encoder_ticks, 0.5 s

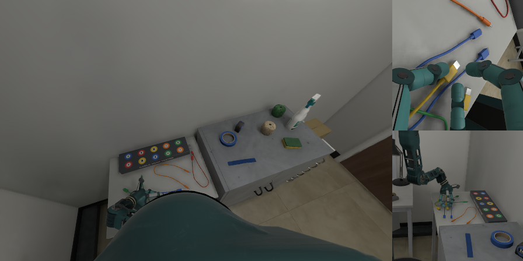R joints -59 5 81 -41 -85 -166, 316 136 35, 6 -74 -68, -84 -40 37, 26, tips 0 -22 152, 18 11 152, -18 11 152. Torso joints 772. Base. Camera 103 -18 860, 59 -14 -79, -23 -97 0
1372,2103,2973,1580,1079,157,26,0,-22,152,18,11,152,-18,11,152,772,0,0,2048

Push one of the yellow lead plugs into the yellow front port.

1374,2109,2926,1576,1111,182,26,0,-22,152,19,11,152,-19,11,152,772,0,0,2048
